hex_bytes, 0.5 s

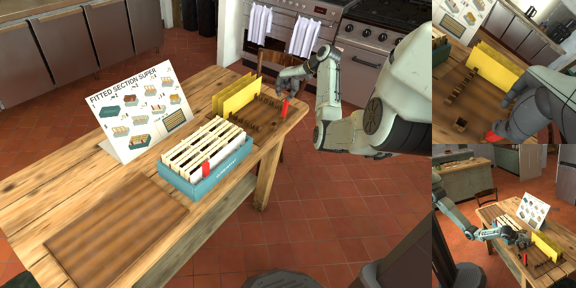R 322 696 1051, -3 100 1, -73 -3 68, 14, tips 19 33 148, 21 79 150, 8 52 90, -13 48 79. Base. Camera 871, 2 69 72, 100 -2 0

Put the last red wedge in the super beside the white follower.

62C80E872800800800E1B800800800800800800800800800800800800800800800
